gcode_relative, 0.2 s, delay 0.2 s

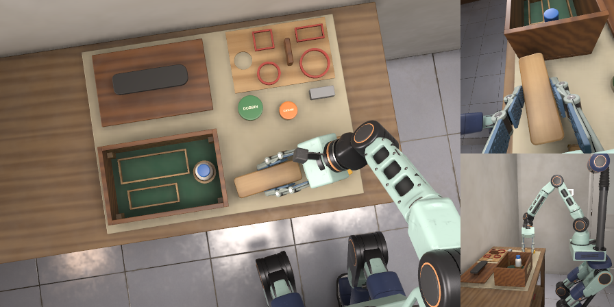R 416 126 82, -5 66 -75, 100 8 0, 47. Base. Camera 389 236 1406, 7 -3 -100, -22 -98 1

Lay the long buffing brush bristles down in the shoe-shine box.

G91 G1 X4.1 Y11.4 Z36.5 A0.0 B0.0 C0.0 S37.6
